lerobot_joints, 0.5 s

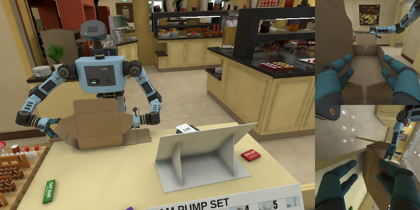R joints 2 56 -12 103 119 -76 -96, 395 -198 876, -2 90 -44, -22 42 88, 46, tips 18 -31 131, 19 31 131, -19 30 131, -19 -31 131. L joints -9 27 4 106 113 -80 7, 391 136 903, 12 -99 -7, -99 -12 0, 65, tips 19 41 131, 19 -41 131, -19 -41 131, -19 41 131. Torso joints 662. Base. Camera 1369 351 1491, -90 2 -44, 4 100 -3
{"right_j1.pos": 1.5, "right_j2.pos": 56.4, "right_j3.pos": -11.6, "right_j4.pos": 102.6, "right_j5.pos": 118.5, "right_j6.pos": -75.5, "right_j7.pos": -96.1, "right_grip.pos": 41, "right_thumb_x.pos": 18.2, "right_thumb_y.pos": -31.3, "right_thumb_z.pos": 131.3, "right_index_x.pos": 18.6, "right_index_y.pos": 31.2, "right_index_z.pos": 131.1, "right_middle_x.pos": -18.6, "right_middle_y.pos": 30.0, "right_middle_z.pos": 130.8, "right_ring_x.pos": -18.6, "right_ring_y.pos": -31.3, "right_ring_z.pos": 131.1, "left_j1.pos": -9.1, "left_j2.pos": 27.3, "left_j3.pos": 3.8, "left_j4.pos": 105.9, "left_j5.pos": 112.5, "left_j6.pos": -79.7, "left_j7.pos": 7.4, "left_grip.pos": 58, "left_thumb_x.pos": 19.0, "left_thumb_y.pos": 40.6, "left_thumb_z.pos": 130.9, "left_index_x.pos": 18.6, "left_index_y.pos": -40.7, "left_index_z.pos": 131.5, "left_middle_x.pos": -18.6, "left_middle_y.pos": -40.9, "left_middle_z.pos": 131.4, "left_ring_x.pos": -18.6, "left_ring_y.pos": 40.7, "left_ring_z.pos": 131.0, "t1.pos": 661.8, "forward.pos": 0.0, "left.pos": 0.0, "turn_left.pos": 0.0}

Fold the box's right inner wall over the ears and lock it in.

{"right_j1.pos": 24.8, "right_j2.pos": 48.6, "right_j3.pos": -28.0, "right_j4.pos": 104.3, "right_j5.pos": 105.9, "right_j6.pos": -78.8, "right_j7.pos": -68.2, "right_grip.pos": 42, "right_thumb_x.pos": 18.2, "right_thumb_y.pos": -31.5, "right_thumb_z.pos": 131.3, "right_index_x.pos": 18.6, "right_index_y.pos": 31.6, "right_index_z.pos": 131.1, "right_middle_x.pos": -18.6, "right_middle_y.pos": 32.5, "right_middle_z.pos": 131.8, "right_ring_x.pos": -18.6, "right_ring_y.pos": -31.6, "right_ring_z.pos": 131.2, "left_j1.pos": -9.1, "left_j2.pos": 26.6, "left_j3.pos": 3.6, "left_j4.pos": 104.5, "left_j5.pos": 112.6, "left_j6.pos": -79.9, "left_j7.pos": 6.0, "left_grip.pos": 58, "left_thumb_x.pos": 19.0, "left_thumb_y.pos": 40.8, "left_thumb_z.pos": 130.9, "left_index_x.pos": 18.6, "left_index_y.pos": -41.0, "left_index_z.pos": 131.5, "left_middle_x.pos": -18.6, "left_middle_y.pos": -42.9, "left_middle_z.pos": 130.4, "left_ring_x.pos": -18.6, "left_ring_y.pos": 43.8, "left_ring_z.pos": 131.0, "t1.pos": 661.0, "forward.pos": 0.0, "left.pos": 0.0, "turn_left.pos": 0.0}
